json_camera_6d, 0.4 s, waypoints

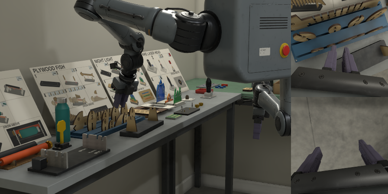R 499 160 2152, -4 97 24, 28 -22 93, 94. L -106 28 1956, -26 80 54, 83 -10 55, 19. Base. Camera 1321, -1 -99 -16
{"right": {"position": [0.499, 0.160, 2.152], "rotation": [-0.959, -0.103, 0.265, 0.282, -0.218, 0.934], "gripper": 0.094}, "left": {"position": [-0.106, 0.028, 1.956], "rotation": [-0.492, -0.595, 0.636, 0.831, -0.102, 0.547], "gripper": 0.019}, "base": [0.000, 0.000, 0.000]}

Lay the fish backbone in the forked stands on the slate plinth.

{"right": {"position": [0.499, 0.160, 2.152], "rotation": [-0.959, -0.103, 0.265, 0.282, -0.218, 0.934], "gripper": 0.094}, "left": {"position": [-0.149, 0.018, 2.008], "rotation": [-0.084, -0.640, 0.764, 0.996, -0.034, 0.081], "gripper": 0.019}, "base": [0.000, 0.000, 0.000]}
